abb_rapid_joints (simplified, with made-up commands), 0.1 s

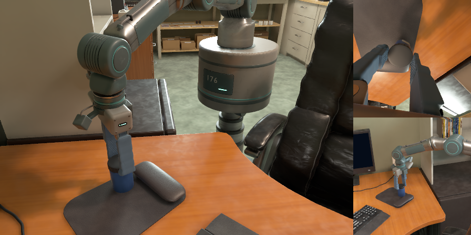R joints -9 75 35 -5 72 -153, 784 87 79, -2 -8 -100, -29 -95 9, 54. Torso joints 177. Camera 1096 528 468, -68 -55 -48, -63 78 -1
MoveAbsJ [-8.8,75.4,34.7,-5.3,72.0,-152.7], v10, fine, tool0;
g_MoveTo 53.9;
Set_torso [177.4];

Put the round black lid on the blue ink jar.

MoveAbsJ [-8.9,75.9,34.6,-4.7,73.3,-135.5], v50, fine, tool0;
g_MoveTo 44.3;
